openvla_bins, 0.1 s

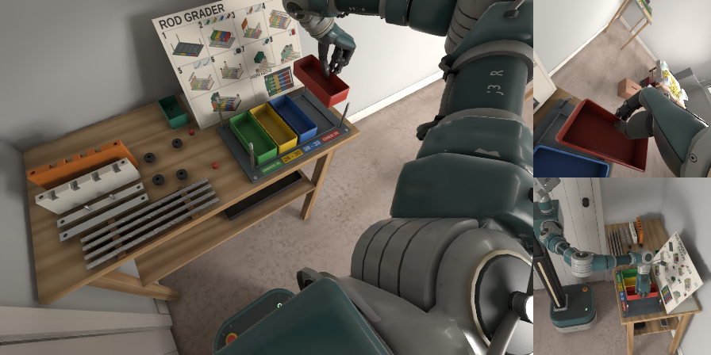R 174 -293 653, 6 62 78, 90 -37 23, 0, tips 15 40 125, 24 52 126, 7 54 125, -10 43 56, -22 42 51. Base. Head -32 59. Camera 564, 0 -52 -86

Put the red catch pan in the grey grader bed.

129 128 130 128 126 124 0 128 128 128 128 128 128 128 128 128 128 128 128 128 128 128 128 128 128 128 128
